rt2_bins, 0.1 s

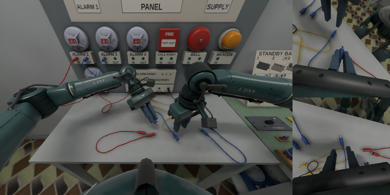R 340 -130 82, -1 0 -100, -44 90 1, 28. L 383 -28 75, -51 -50 -71, -70 71 0, 12. Base. Head 0 40. Camera 114 0 415, 77 0 -64, 0 -100 0

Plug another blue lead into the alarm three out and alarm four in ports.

0 128 128 125 128 128 128 191 128 128 128 128 128 128 254 128 128 128 128 128
